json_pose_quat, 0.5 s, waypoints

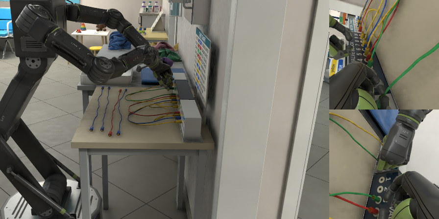R 583 48 91, 43 -16 -89, 34 94 -1, 6, tips 17 32 106, 18 62 108, 7 44 74, -10 40 66, -21 39 59. L 614 181 33, 58 -1 -81, 2 100 0, 0, tips 18 -38 106, 19 -55 108, 6 -45 63, -10 -43 56, -22 -42 51. Base. Camera 468 -1667 597, 6 94 -34, 100 -5 3
{"right": {"position": [0.583, 0.048, 0.091], "rotation": [0.234, 0.166, 0.957, -0.045], "gripper": 0.006, "thumb": [0.017, 0.032, 0.106], "index": [0.018, 0.062, 0.108], "middle": [0.007, 0.044, 0.074], "ring": [-0.010, 0.040, 0.066], "little": [-0.021, 0.039, 0.059]}, "left": {"position": [0.614, 0.181, 0.033], "rotation": [0.306, 0.011, 0.952, -0.002], "gripper": 0.000, "thumb": [0.018, -0.038, 0.106], "index": [0.019, -0.055, 0.108], "middle": [0.006, -0.045, 0.063], "ring": [-0.010, -0.043, 0.056], "little": [-0.022, -0.042, 0.051]}, "base": [0.000, 0.000, 0.000]}

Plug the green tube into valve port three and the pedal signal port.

{"right": {"position": [0.582, 0.048, 0.091], "rotation": [0.236, 0.163, 0.957, -0.047], "middle": [0.006, 0.044, 0.074], "ring": [-0.010, 0.040, 0.065]}, "left": {"position": [0.611, 0.181, 0.034], "rotation": [0.303, 0.010, 0.953, -0.003], "thumb": [0.019, -0.045, 0.103], "index": [0.020, -0.049, 0.105], "middle": [0.006, -0.045, 0.064], "little": [-0.021, -0.042, 0.052]}, "base": [-0.001, 0.000, 0.001]}
